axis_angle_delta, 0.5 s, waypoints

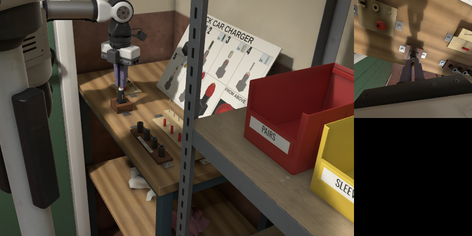R 716 112 941, -1 0 -100, -4 -100 0, 9. Base. Camera -182 -533 1447, 78 39 -49, 47 -88 5

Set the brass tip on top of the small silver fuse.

position: 0.1 0.0 -0.5; gripper: 0.7
